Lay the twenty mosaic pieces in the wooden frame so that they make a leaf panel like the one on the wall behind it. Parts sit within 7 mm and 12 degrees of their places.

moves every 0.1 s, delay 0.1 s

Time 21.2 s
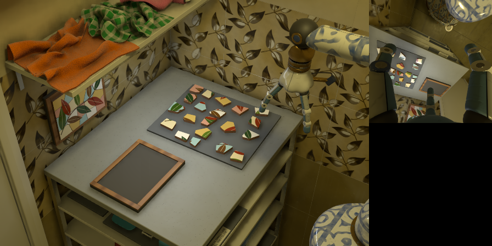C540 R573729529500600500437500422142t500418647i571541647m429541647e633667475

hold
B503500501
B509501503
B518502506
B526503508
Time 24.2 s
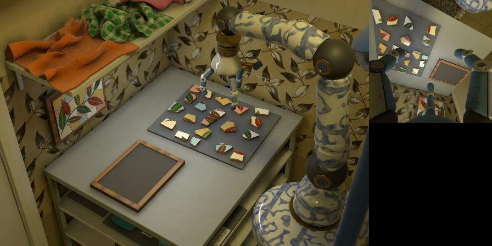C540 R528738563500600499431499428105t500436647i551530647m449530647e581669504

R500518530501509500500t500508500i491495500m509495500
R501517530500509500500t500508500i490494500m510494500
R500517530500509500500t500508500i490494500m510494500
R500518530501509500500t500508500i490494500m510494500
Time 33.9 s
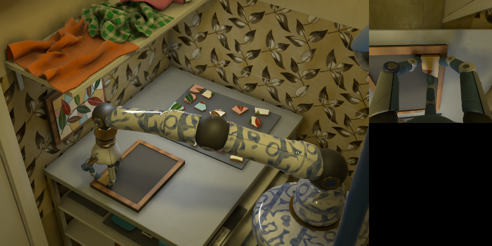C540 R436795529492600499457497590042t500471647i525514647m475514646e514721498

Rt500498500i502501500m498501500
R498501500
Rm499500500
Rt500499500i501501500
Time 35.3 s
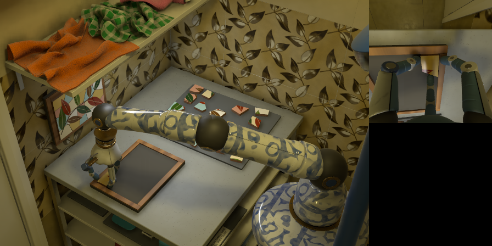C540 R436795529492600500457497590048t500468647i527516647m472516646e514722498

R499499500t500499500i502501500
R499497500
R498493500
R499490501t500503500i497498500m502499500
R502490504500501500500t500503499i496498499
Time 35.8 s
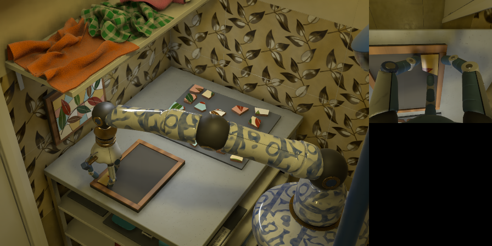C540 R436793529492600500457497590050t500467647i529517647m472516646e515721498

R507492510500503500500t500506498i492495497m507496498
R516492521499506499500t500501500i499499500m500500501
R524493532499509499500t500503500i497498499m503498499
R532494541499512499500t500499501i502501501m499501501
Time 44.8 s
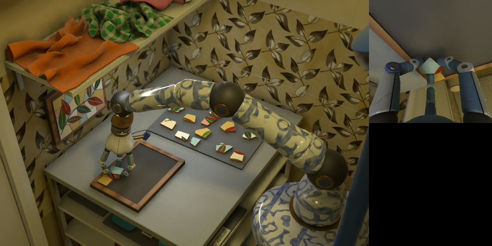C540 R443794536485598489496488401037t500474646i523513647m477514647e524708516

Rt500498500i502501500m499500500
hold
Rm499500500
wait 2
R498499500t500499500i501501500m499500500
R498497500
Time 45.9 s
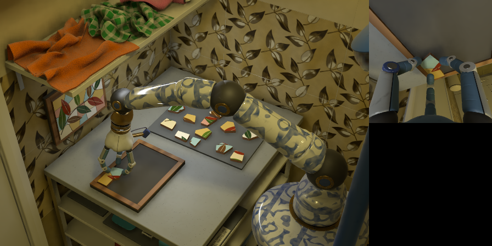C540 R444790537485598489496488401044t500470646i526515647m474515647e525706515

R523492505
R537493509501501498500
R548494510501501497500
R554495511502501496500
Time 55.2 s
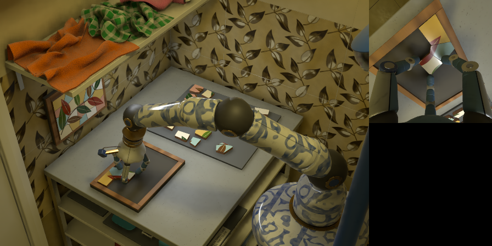C540 R452791532482598508517495598052t500466646i530517647m471517647e527699488

R508492507500499499500t500505499i492496498m508496498
R520493516500497499500t500503500i497499500m502499500
R531494524500496498500t500502500i497498499m503499499e515482509
R540494530500495497500t500500501i501500501m499501501
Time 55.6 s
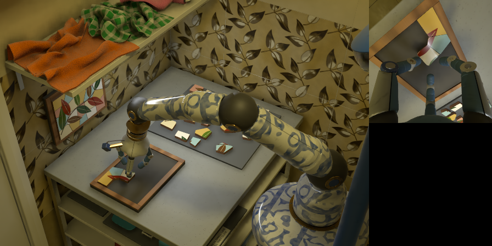C540 R459788537483598507514495599042t500470646i525514646m475514646e532694491

R544496534500495497500t500501500i498499500m502499500
R547497536500495497500t500504499i494497499m506496499
R547498536500494496500t500500501i501501500m499500500
R547498536500494496500t500499501i502501501
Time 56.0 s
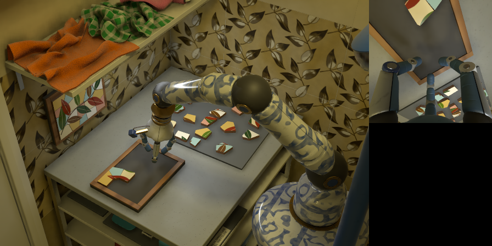C540 R482786553486599506505495600035t500473646i522513645m479512646e540686498

R547499536500494496500i504502501m496502501
R547500536500494496500
R547500535500495497500e512495519
R547500535499495497500
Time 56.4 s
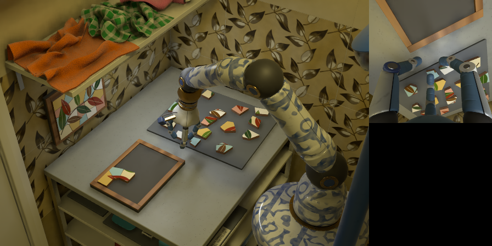C540 R500785567489599504496495600042t500471647i525514646m475514646e547682507

R547501536499494496500
R547501537500494496500
R546501535500494497500
R547502535500494497500
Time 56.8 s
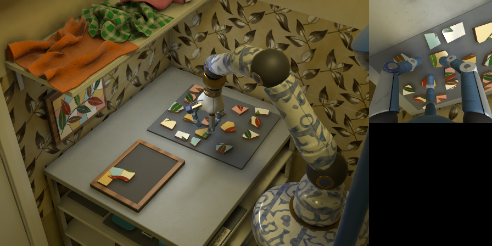C540 R522785582493600502487497599042t500471647i525515646m475514646e552681516

R547503536500495497500
R547503536500495497500
R546503535499494497500
R546504535499494497500
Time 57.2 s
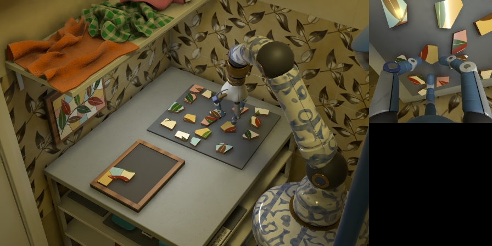C540 R543786597496600501479498598042t500471647i525515646m475514646e556684528

R544506533500495497500e506513529
R538507528500495497500e505513526
R529507522500496498500e506512522
R518507515
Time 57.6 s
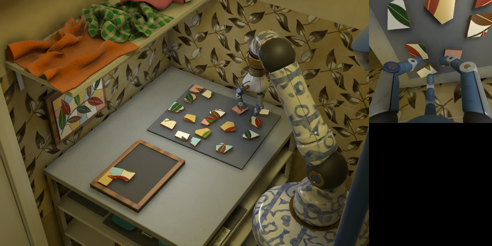C540 R562789610499600499471501596042t500471647i525515646m475514646e559689539

R509507507500499499500
R503504502
hold
hold
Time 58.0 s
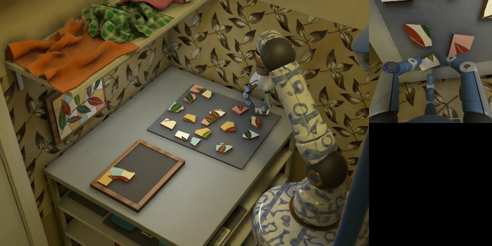C540 R566791613500600499469501595042t500471647i525515646m475514646e560691542

R498500500
R498501500
R498506499501500500500
R498511498
R498511499
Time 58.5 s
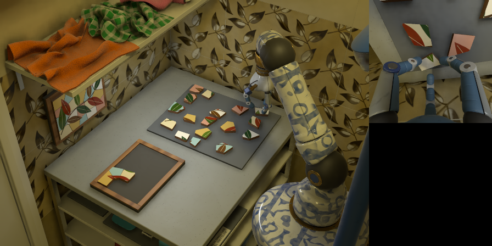C540 R566793613500600500469500595042t500471647i525515646m475514646e559691542

R499510500t500504500i498499500m502499500
R499507500t500506500i496498500m504498500
Rt500506500
Rt500506500i496498500m504498500
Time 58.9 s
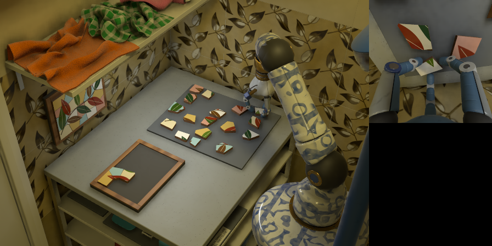C540 R566796613500600500469500595036t500475647i523513646m477513647e559692543

Rt500500499i496498500m499500500
Rt500500499i499499500m499500500
R499501500t500505498i496498498m505497498
Rt500508498i495497498m508495497
Rt500506499i496498499m507496498
Ri497498499
Ri496498498
R498500500
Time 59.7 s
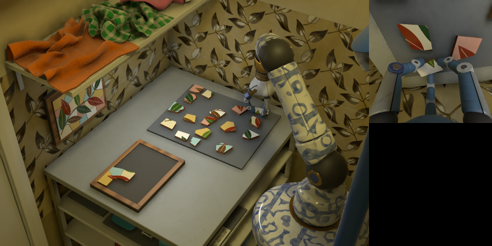C540 R566796613500600500469500595032t500478647i521512646m478514647e559692543

R498498499
R499494499
R499490500t500505498m506495497
R497489499501499500500
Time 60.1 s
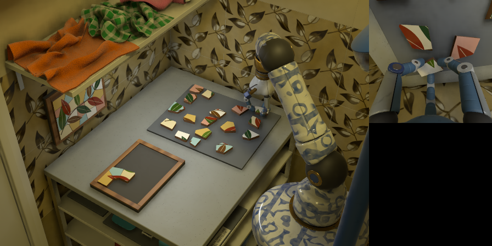C540 R566793613500600500469500595032t500478647i521512646m478514647e559691542

R493490496500498500500
R483490490499495500500i495497498
R470490484499491500500
R460491477499488501500m506494497
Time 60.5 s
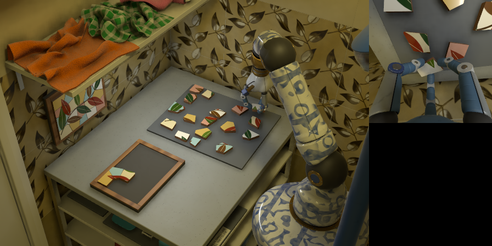C540 R559789609500600499462500592032t500478647i520512646m478513646e559688537

R453493473498486501500t500506498
R449495470498484501500m507494497
R448495470498484501500
R448496470498484502500
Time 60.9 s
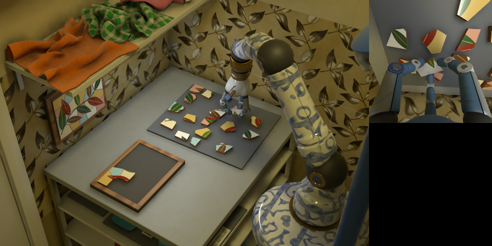C540 R538786597498600497442502581032t500478647i520512646m478513646e555685529

R448497470498484502500i494497498e489500486
R448497470498484502500e487501487
R447498470498484502500
R448499471498484503500
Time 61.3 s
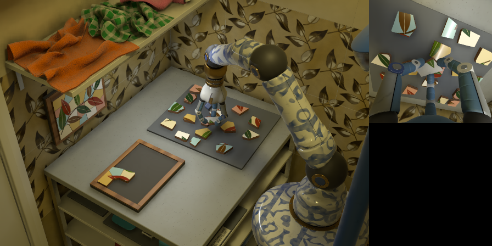C540 R515785585497600494424502565032t500478647i520512646m478513646e549685523

R449499470499484503500
R448499470499484503500
R448500470499484503500
R448501470498484503500
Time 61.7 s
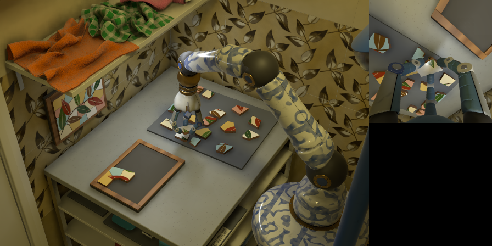C540 R493784572495599491410499544032t500478647i520512646m478513646e543689520

R447501469499484503500
R448502470499484503500
R448503470499484504500
R448504470499485504500
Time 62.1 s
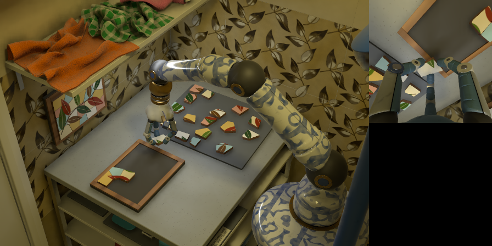C540 R467785557493599488402495519032t500477647i520512646m478513646e535696519

R449505471499485504500e477525495
R454506474500486503500e479526496
R461507478500488503500e483525499
R472507485499492503500i496497498
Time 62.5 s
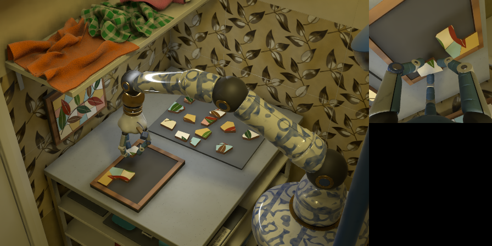C540 R449787547492599486400491499032t500477647i520512646m478513646e525708518

R483507491499495502500
R491506496
hold
hold
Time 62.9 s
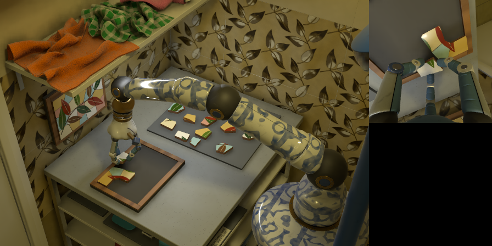C540 R446789545491598485401490496032t500477647i520512646m478513646e522712518

hold
R498503499501499498500
R498507498502498496500
R498510499
R499510500
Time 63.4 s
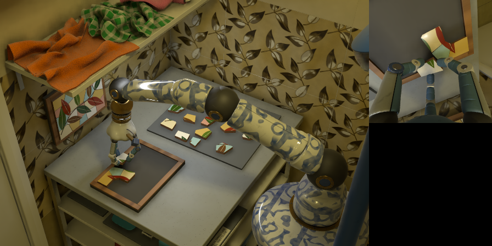C540 R446791545494599486400493494032t500477647i520512646m478513646e521715518

R499509500
R498506500
R498504500
R499502499500501500500t500505498i497498499m506496498
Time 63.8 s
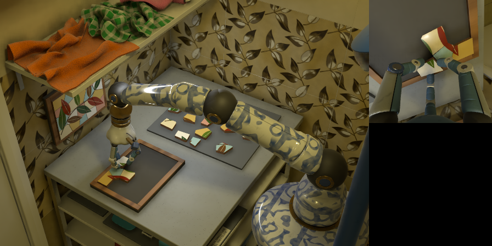C540 R446794545494599486400493495032t500477647i520512646m478513646e520716518

Rt500502500i499499500m502499500
Rt500499500i501500500m499500500
R498501500t500498500i501501500m499500500
Ri502501500m498501500
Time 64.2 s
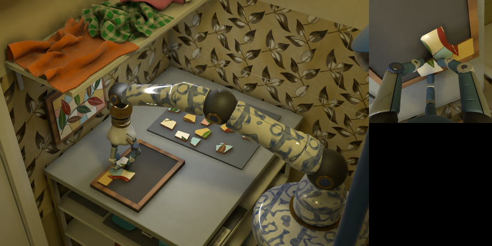C540 R446794545494599486400493495034t500476647i521512646m477514647e520716518

Rt500498500i502502500m498501500
Rt500497500m497502500
Rt500498500i500500499m497502500
Rm497502500
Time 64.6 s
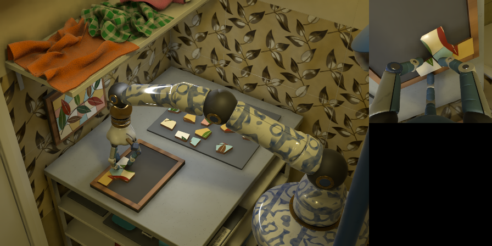C540 R446794545494599486400493495039t500473647i523514646m475515646e520716518

Rm497501500
hold
Ri500500501
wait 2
R499499500t500499500i501501500m498501500
R499497500
R498493500t500497499i502501500m501500500
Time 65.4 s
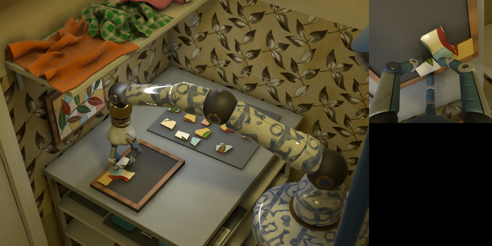C540 R446793545494599486400493495042t500472647i523514646m472516646e521715518

R499490500t500497499i503501500m501499500
R503490502500498500500t500492499i508504500m496502500
R509491506501496500500t500490500i510505500m494504500
R522491514502493500500
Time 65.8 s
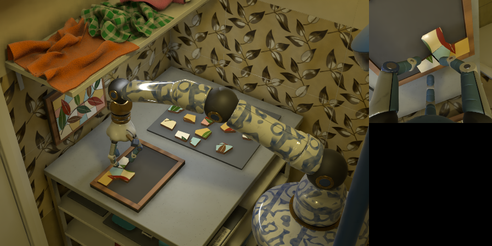C540 R447789546494599486400493494050t500467646i528516646m471517646e522712518

R535492521503489500500t500496500
R545493527503485500500
R550496530504483499500m499500500
R552498532504482499500
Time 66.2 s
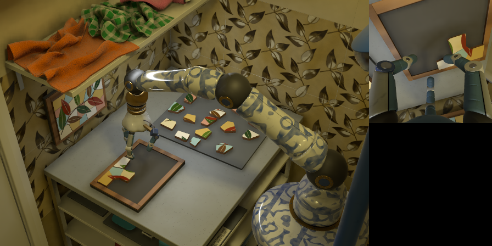C540 R464785555495599490403493475062t500461646i534519646m467520646e533698520

R553499532504481499500
R554501533504481499500
R553503532504482499500e525482507
R552505531504483498500
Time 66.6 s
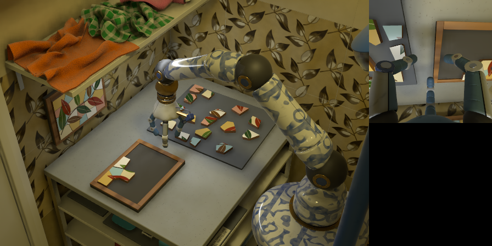C540 R488785569497600495414495449062t500461646i534519646m466520646e546688523

R550506530504483498500
R542508526503485498500
R533510520502489498500
R520510512501493499500
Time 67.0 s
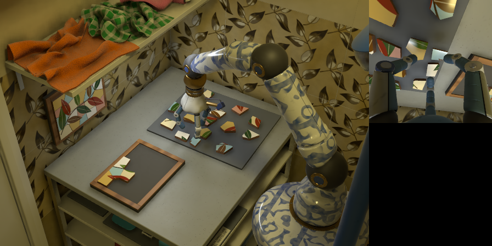C540 R509788581499600499429499430062t500461646i534519646m466520646e553685527

R510508506501496499500
R503505502
hold
hold
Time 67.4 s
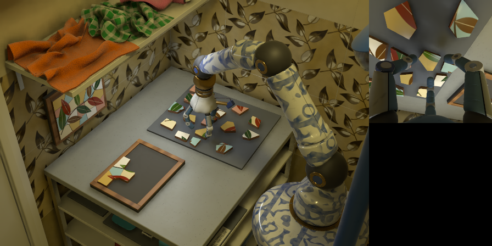C540 R513791583500600500432500426062t500461646i534519646m466520646e554685528

R498501500
R498502500
R498506500
R499511499
R499512499
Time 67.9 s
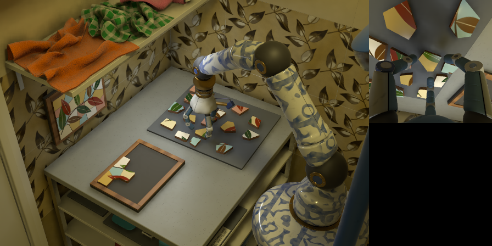C540 R513793584500600500432500427062t500461646i534519646m466520646e553686529

R499510500t500502500i498499500m502499500
R499507500t500505500i496498500m504498500
R499504500
Rt500505500i496498500m504498500
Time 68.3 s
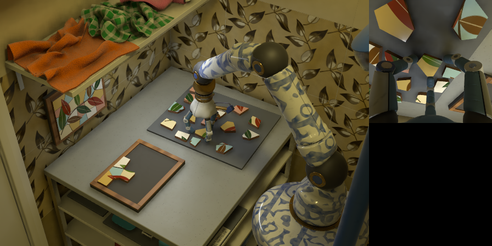C540 R513796583500600500432500427057t500464646i532518646m468518646e552687530

Rt500505500i496498500m504498500
Rt500501500i499500500m501499500
R498501500t500504499i495497499m505496499
Rt500505498i493496498m507495498
Rt500506498i492495498m508495498
hold
R499499500
R499496500i493496498
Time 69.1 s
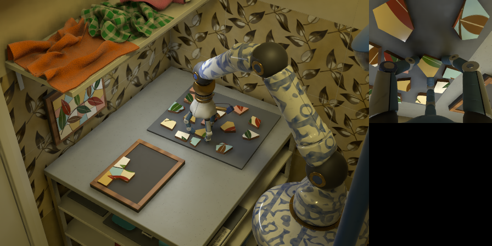C540 R513796584500600500432500427052t500466646i530517646m470517647e552687530

R499492500
R498489499
R496489497499502500500
R491489494499506500500
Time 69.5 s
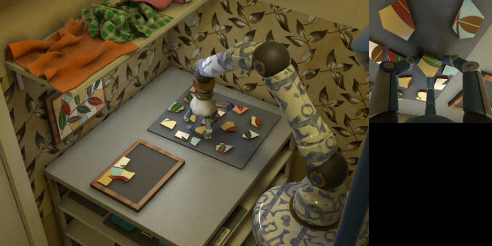C540 R513792583500600500432500427052t500466646i530517646m470517647e554685529

R480488486499513501500
R468488478498520502500
R459490472498526502500
R454492468497530502500
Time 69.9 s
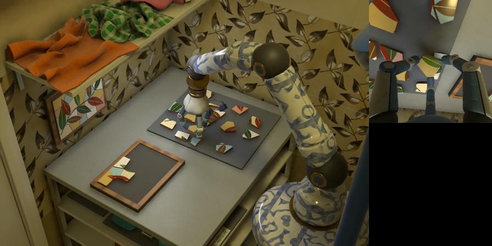C540 R503787576498600498417497445052t500466646i530517646m470517647e550685524

R452494466496532503500e481506483
R452497466495532503500
R452499466495532502500
R452500466495532502500
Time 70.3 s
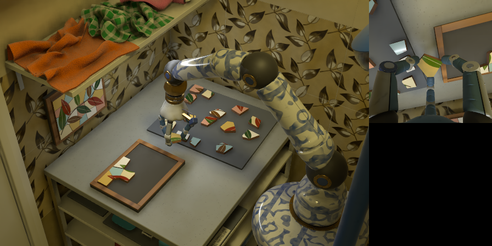C540 R482785562493600494401492490052t500466646i530517646m470517647e541689517

R452502466495531502500
R454504468495530502500
R460507473495526501500
R469508478495521501500
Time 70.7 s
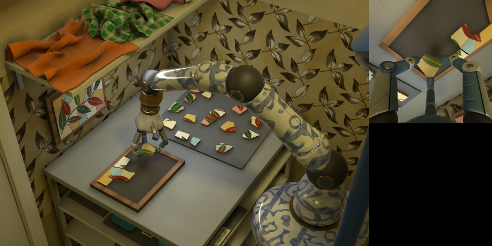C540 R462785548488599492407492535052t500466646i530517646m470517647e531696511

R480509487497513501500
R489509493499507501500
hold
hold
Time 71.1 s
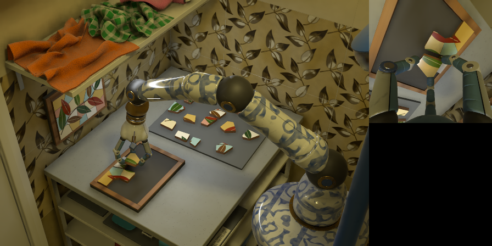C540 R455789543486599490414493551052t500466646i530517646m470517647e528699510

R499501500
hold
hold
R500504501499500500500
R500507501498500500500
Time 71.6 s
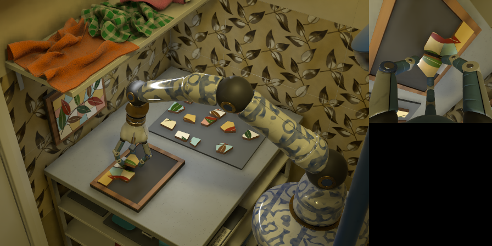C540 R455789543486598490414493551052t500466646i530517646m470517647e528699510

R500511500
R499512500
R499510499
R499507500
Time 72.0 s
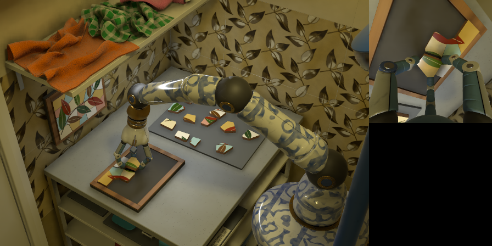C540 R455793543486598489414493551052t500466646i530517646m470517647e528701511

R498504499
R497502499t500504499i494498498m506496498
Rt500501500i498499500m502499500
Rt500499500i501500500m499500500
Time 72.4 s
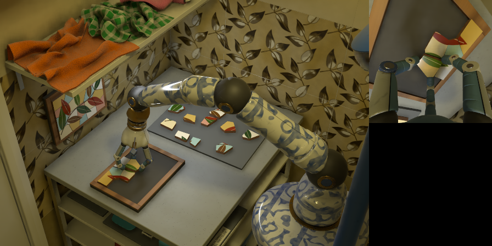C540 R455794543486598489414493551053t500466646i530517646m470517647e527701511

Rt500499500i501500500m499501500
Rt500498500i502501500m498501500
Rt500498500i502501500m498501500
hold
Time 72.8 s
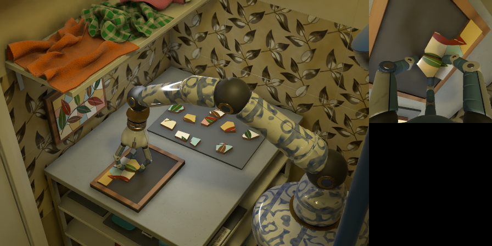C540 R455794543486598489414493551057t500464647i532518647m468518647e527701511

hold
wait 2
R499499500t500499500i501501500m499501500
R499497500
R498493500t500499500m499501500
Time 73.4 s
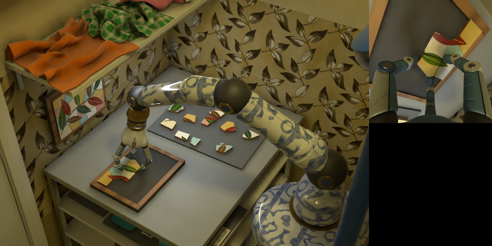C540 R455794543486598489414493551060t500462647i533519647m467519647e527701511

R499490500t500503500i497499500m503498500
R504489501500497500500t500505500i496498500m505497500
R510490503501493500500i496498500
R524491507503485500500t500503499i496498499m504498499e516482499
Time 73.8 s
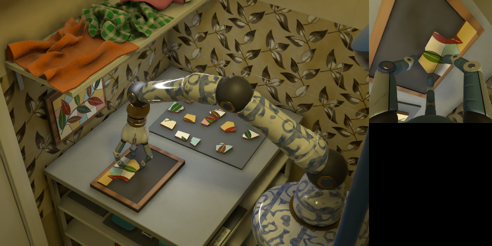C540 R456789544486598488413493548054t500465647i531518647m470518647e530698511

R538492512505476500500t500506499i492496498m507496498
R550493516506469500500t500501500i499499500m500499500
R556495518507465499500t500499501m499501501
R559497518507463498500
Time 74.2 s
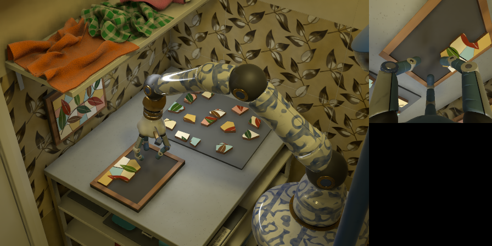C540 R474786549488599491401489512045t500469646i526515646m474515646e542686512

R559499518506462498500
R560501519505462497500m499500500
R560502519505463496500
R558504518505463496500
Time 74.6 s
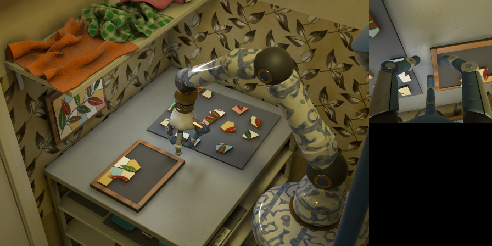C540 R501785557494600495410492456049t500467647i528516646m472516647e557678514

R556506517504464496500
R548508515503469497500
R537510512502476497500
R524510507502485497500
